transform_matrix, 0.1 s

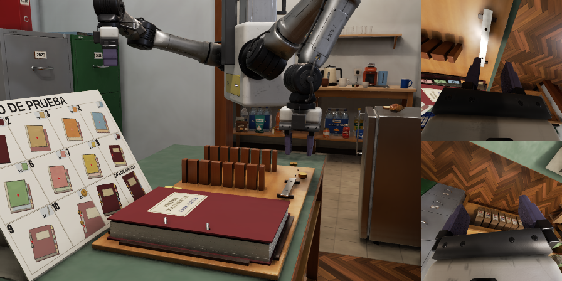R 508 101 330, 0 0 -100, 0 100 0, 94. L 45 515 120, 0 0 -100, -87 49 0, 40. Base. Camera 443 1432 340, -18 -96 -20, -98 19 0
right matrix: -1.000 0.000 0.000 0.508 0.000 1.000 0.000 0.101 0.000 0.000 -1.000 0.330; gripper: 0.094
left matrix: -0.489 -0.873 0.002 0.045 -0.873 0.489 0.003 0.515 -0.003 0.000 -1.000 0.120; gripper: 0.040
base: 0.000 0.000 0.000

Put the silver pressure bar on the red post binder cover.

right matrix: -1.000 0.000 0.000 0.508 0.000 1.000 0.000 0.102 0.000 0.000 -1.000 0.330
left matrix: -0.496 -0.868 0.002 0.054 -0.868 0.496 0.003 0.510 -0.003 0.000 -1.000 0.091
